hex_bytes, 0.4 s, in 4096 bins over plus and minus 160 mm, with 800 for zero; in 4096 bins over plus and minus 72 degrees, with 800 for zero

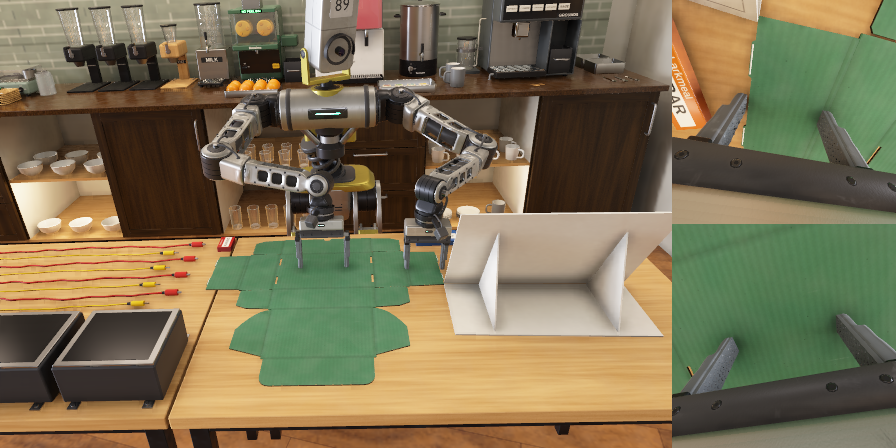R -62 685 1120, -1 98 -22, -100 0 3, 110. L 199 688 1100, -3 100 0, -100 -3 3, 80. Base. Camera 702, -2 46 89, 100 4 0

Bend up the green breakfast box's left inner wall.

8008008008008008000008058257A880080080045D800800800
